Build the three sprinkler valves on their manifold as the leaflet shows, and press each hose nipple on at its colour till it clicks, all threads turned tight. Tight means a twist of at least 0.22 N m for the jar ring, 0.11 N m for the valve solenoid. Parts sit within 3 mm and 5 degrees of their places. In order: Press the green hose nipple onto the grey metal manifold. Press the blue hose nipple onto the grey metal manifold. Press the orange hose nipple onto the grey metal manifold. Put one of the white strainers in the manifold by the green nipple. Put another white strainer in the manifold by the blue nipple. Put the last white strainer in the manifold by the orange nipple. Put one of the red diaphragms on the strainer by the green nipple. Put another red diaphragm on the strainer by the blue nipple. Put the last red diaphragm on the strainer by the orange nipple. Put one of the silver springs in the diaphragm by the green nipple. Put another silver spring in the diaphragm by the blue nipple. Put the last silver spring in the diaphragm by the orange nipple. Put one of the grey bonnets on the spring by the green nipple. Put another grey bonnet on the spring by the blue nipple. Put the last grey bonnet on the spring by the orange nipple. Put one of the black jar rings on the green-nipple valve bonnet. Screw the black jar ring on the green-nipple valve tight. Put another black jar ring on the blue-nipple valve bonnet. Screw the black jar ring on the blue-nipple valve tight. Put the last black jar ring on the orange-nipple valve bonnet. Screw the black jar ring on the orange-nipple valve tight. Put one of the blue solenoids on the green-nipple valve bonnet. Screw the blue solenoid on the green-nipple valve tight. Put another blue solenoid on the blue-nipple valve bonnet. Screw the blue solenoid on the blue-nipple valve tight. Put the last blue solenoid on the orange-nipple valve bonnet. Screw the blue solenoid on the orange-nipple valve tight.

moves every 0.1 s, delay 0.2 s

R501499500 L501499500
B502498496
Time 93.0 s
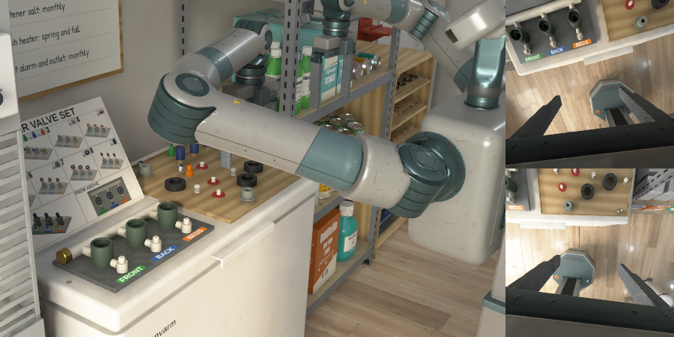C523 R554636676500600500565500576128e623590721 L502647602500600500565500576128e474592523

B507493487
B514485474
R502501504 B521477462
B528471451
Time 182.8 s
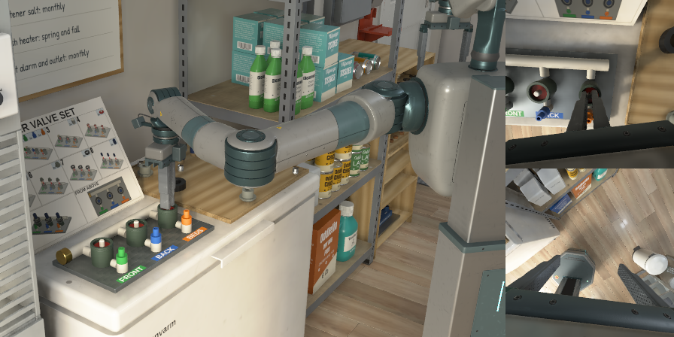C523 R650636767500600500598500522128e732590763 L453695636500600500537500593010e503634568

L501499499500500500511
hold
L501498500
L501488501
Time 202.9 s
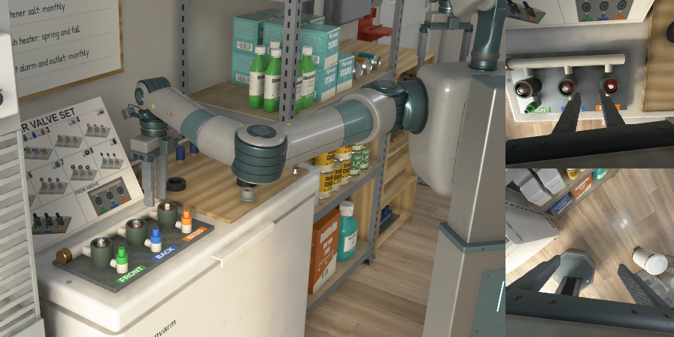C523 R650636767500600500598500522128e732591762 L449685625499600500547501588040e507628563

L543499549501501499500e485501514
L543499549e483503517
L543499548501501500500e480503522
L543499549e477500526
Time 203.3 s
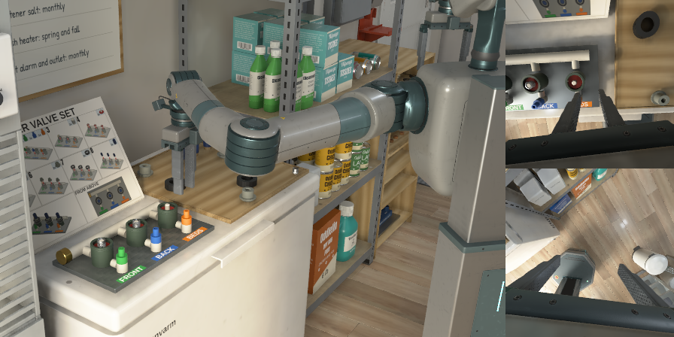C523 R650636767500600500598500522128e732590762 L465686643499600499548501588040e504626567

L543499549501502499500e474499532
L542499549e473499534
L542499548e471500541
L543499548
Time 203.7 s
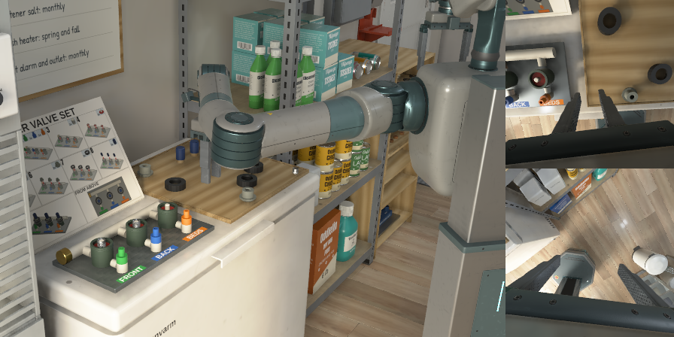C523 R650636767500600500598500522128e732590762 L481686661499600500549501587040e496626576

L543499548500501500500
L543499548
L542499548501502499500
L542499548
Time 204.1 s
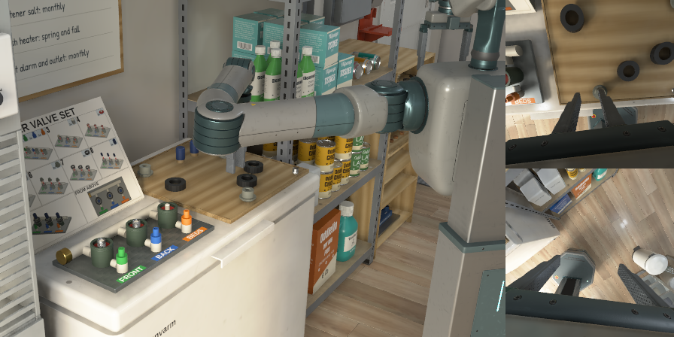C523 R650636767500600500598500522128e732590762 L499686680499600499550501587040e483625598

L542499548
L543499548500501500500
L543499548
L543499548
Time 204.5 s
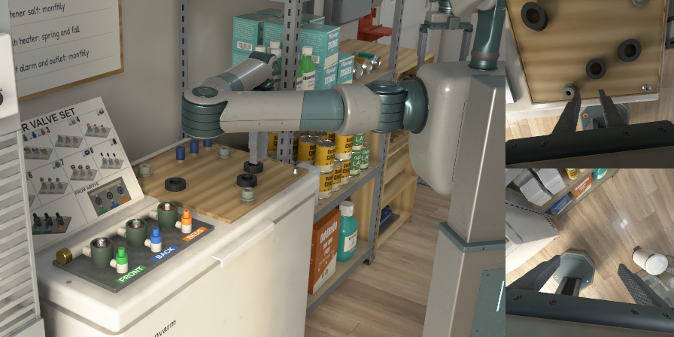C523 R650636767500600500598500522128e732590762 L512686696500600500551500586040e477625615

Re499502501 L542499548501501500500e497497577
L541501546
L539504545501501500500
L533509537
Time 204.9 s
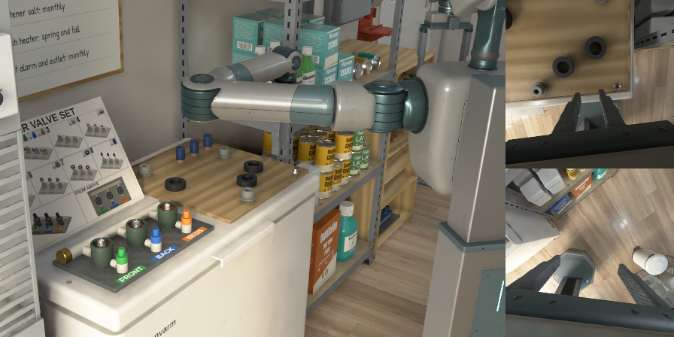C523 R650636767500600500598500522128e732590762 L530686715499600500552501585040e475625652

L524512526500501499500
L514511513
L506506505
hold
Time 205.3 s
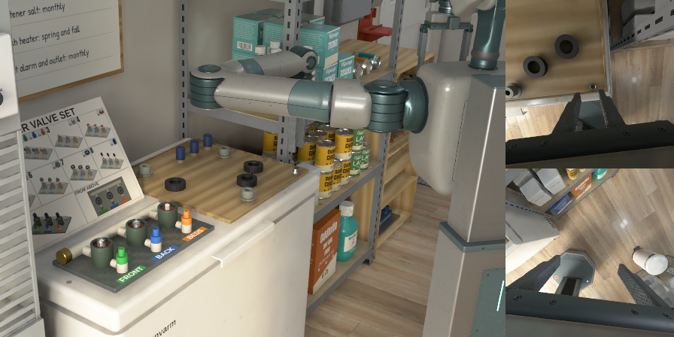C523 R650636767500600500598500522128e732590762 L540690726500600499553501585040e478627668

hold
hold
L501511500
L500524500
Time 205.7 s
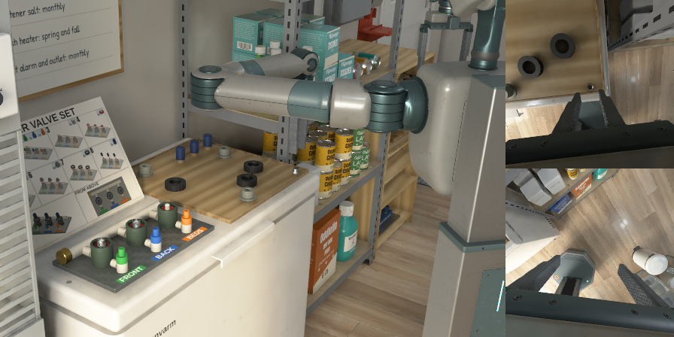C523 R650636767500600500598500522128e732590762 L540691726500600500553500585040e478627669

L500533500
L500534500
L501528499e501509502
L501520499
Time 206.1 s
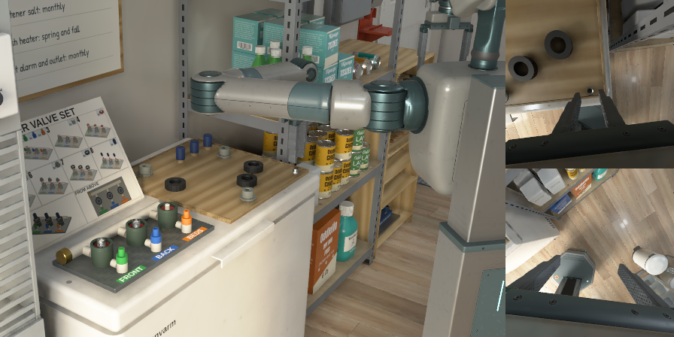C523 R650636767500600500598500522128e732590762 L540700727500600499553501585040e478630669

L501510499
hold
hold
hold
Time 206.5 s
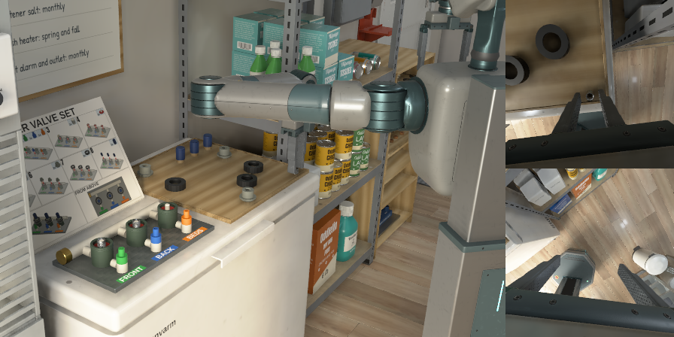C523 R650636767500600500598500522128e732590762 L540707727500600500553500585040e478633669

L501499499501500500475
hold
hold
hold
hold
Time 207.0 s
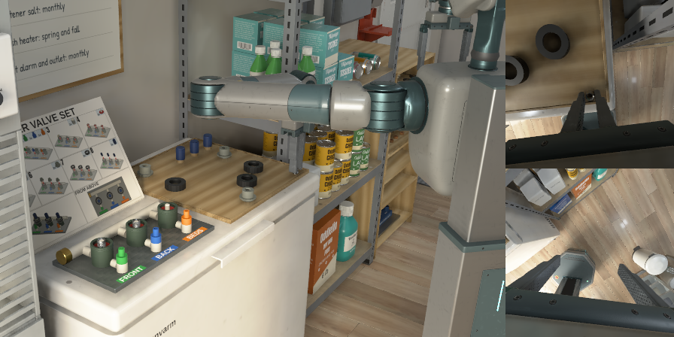C523 R650636767500600500598500522128e732590762 L540707726500600500553500585017e478633668

hold
L501487500
L500473499
L496458494
L490451487
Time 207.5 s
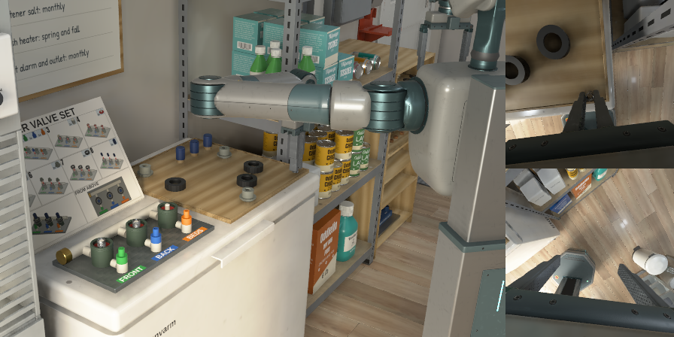C523 R650636767500600500598500522128e732590762 L540704727500600500553499585018e478633668

L479458474
L469470463499499500500
L461485455
L458494452
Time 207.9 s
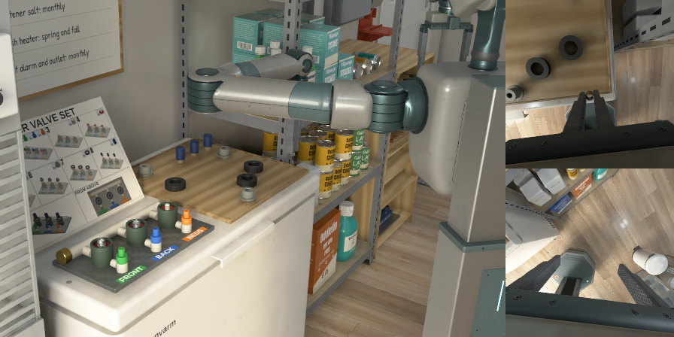C523 R650636767500600500598500522128e732590762 L533688719500600501553499585018e475626656

L458498451500499501500
L458499451500498501500
L459499452
L458499452
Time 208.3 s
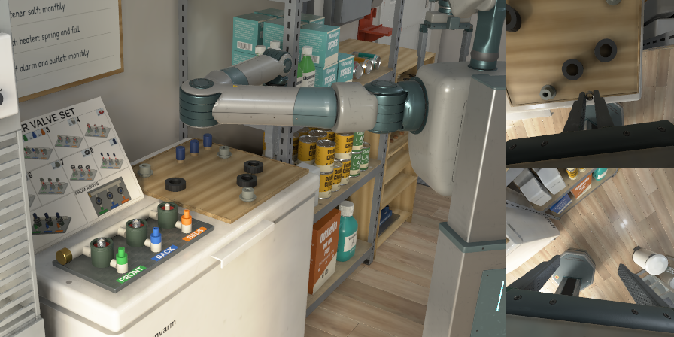C523 R650636767500600500598500522128e732590762 L518687704500600501552499585018e474626635

Re499501501 L458499452499499501500e520502436
L458499452499498501500e522503440
L459499452e524504445
L458499451e525502449
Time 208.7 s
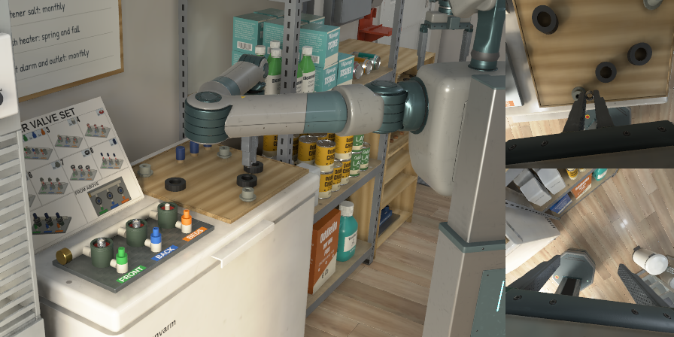C523 R650636767500600500598500522128e732591762 L502687687500600500550500586018e479626608

L458499451500499500500e526501454
L458499452500498500500e526501459
L459499452e525502464
L458499452e523501468
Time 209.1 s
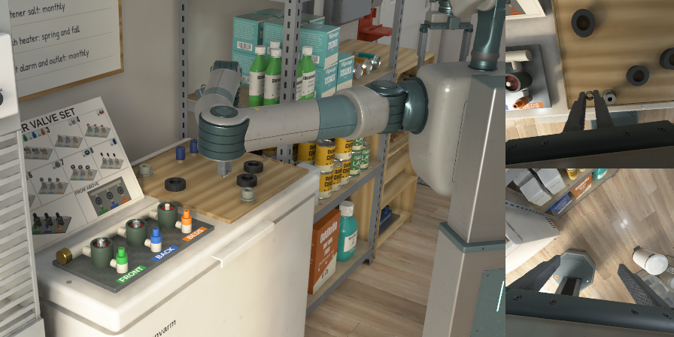C523 R650636767500600500598500522128e732591762 L485687670501600500549499587018e488627587

L458498452499499501500e521500473
L458498452499498501500e518499478
L459498453e516501482
L462499456e512501487
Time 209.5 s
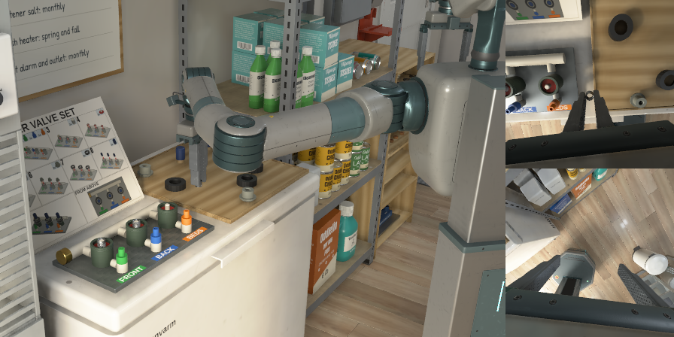C523 R650636767500600500598500522128e732591762 L467687651501600500547499588018e499627572

L470499464500499501500
L478499474
L488499486
hold
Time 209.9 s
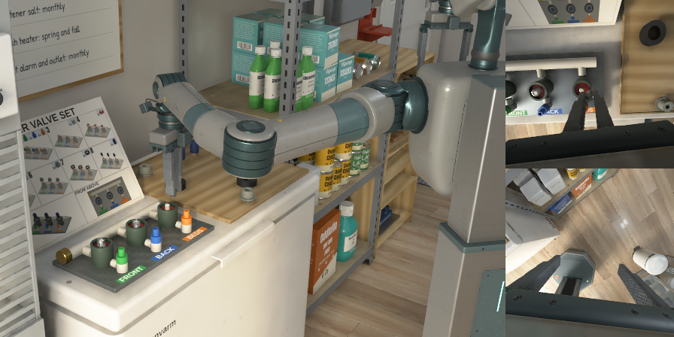C523 R650636767500600500598500522128e732591762 L455687637501600501546499589018e503628568

hold
hold
L501498499
L501500499
